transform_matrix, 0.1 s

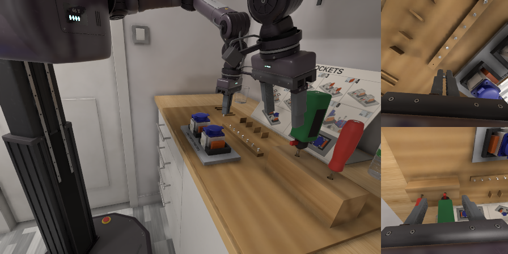R 628 -76 193, 30 16 -94, -49 87 -1, 70. L 514 215 90, -1 1 -100, -44 -90 0, 6. Base. Camera 512 -476 317, -17 90 -41, 98 21 5
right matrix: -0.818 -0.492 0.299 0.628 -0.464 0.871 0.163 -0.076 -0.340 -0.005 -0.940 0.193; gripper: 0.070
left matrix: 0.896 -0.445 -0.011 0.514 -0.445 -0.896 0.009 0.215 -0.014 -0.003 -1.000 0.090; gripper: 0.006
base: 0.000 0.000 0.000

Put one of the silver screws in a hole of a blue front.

right matrix: -0.818 -0.492 0.298 0.628 -0.464 0.871 0.163 -0.077 -0.340 -0.005 -0.940 0.193
left matrix: 0.898 -0.437 -0.046 0.489 -0.436 -0.899 0.020 0.169 -0.050 0.002 -0.999 0.116; gripper: 0.000
